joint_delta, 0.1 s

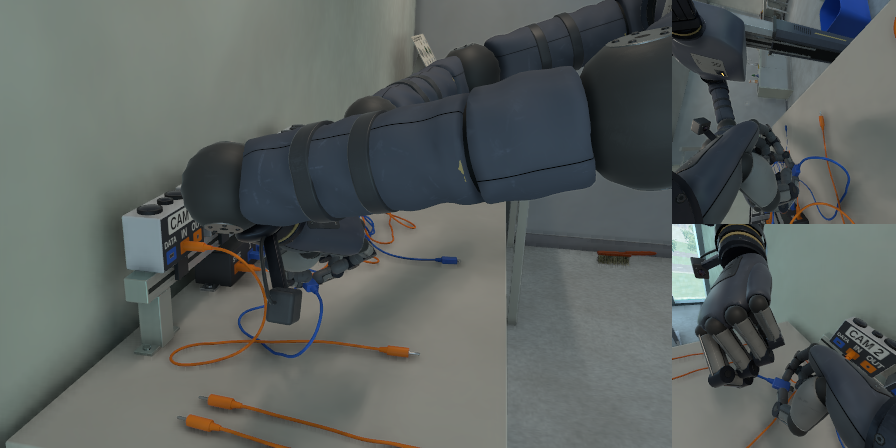R joints 71 -11 -92 64 55 -42 54, 503 286 88, -17 30 -94, 79 61 5, 4, tips 18 33 106, 19 59 108, 7 45 63, -10 43 56, -22 41 51. L joints 63 67 -78 77 142 -85 -156, 480 314 121, 34 -59 -73, 79 61 -12, 12, tips 18 -28 106, 18 -66 107, 6 -44 74, -10 -41 66, -21 -39 60. Torso joints 726. Base. Camera 276 953 397, 26 -91 -31, -96 -28 1

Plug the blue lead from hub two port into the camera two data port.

R499501500501497500503496t500501499i500496498m500500501r500500501l501500500 L500500500500500500500499t500500500i500500500m500500500r500500500l500500500 B500500500
